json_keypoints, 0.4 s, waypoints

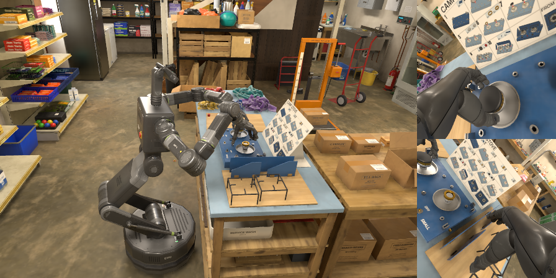R 392 -403 242, 0 0 -100, 99 17 0, 96, tips 15 -12 123, 21 106 124, 4 106 125, -13 107 122, -28 104 102. L 554 -41 116, 0 0 -100, -100 -2 0, 67, tips 15 -6 125, 24 -88 125, 6 -87 125, -10 -41 62, -22 -40 55. Base. Camera -227 -1550 962, 31 82 -49, 94 -33 3
{"right": {"points": [391.9, -402.9, 361.7, 334.8, -412.3, 241.7, 449.2, -392.8, 241.8], "thumb": [15.0, -12.0, 123.1], "index": [21.1, 105.6, 124.2], "middle": [4.0, 106.3, 125.3], "ring": [-12.5, 106.7, 121.6], "little": [-28.1, 104.4, 102.2]}, "left": {"points": [553.8, -41.0, 236.4, 510.4, -42.2, 116.3, 597.4, -40.1, 116.4], "thumb": [14.6, -5.6, 124.6], "index": [23.9, -87.9, 125.1], "middle": [6.3, -87.5, 125.4], "ring": [-9.6, -40.5, 61.8], "little": [-22.1, -39.7, 55.3]}, "base": [0.0, 0.0, 0.000]}

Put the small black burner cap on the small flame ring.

{"right": {"points": [391.9, -403.0, 361.7, 334.8, -412.4, 241.6, 449.2, -392.9, 241.8]}, "left": {"points": [553.6, -40.4, 241.2, 510.2, -41.7, 121.1, 597.2, -39.6, 121.2], "thumb": [14.7, -5.7, 124.6], "index": [23.4, -87.4, 125.1], "middle": [6.3, -87.4, 125.4], "ring": [-9.6, -40.3, 66.3], "little": [-20.8, -38.2, 58.8]}}
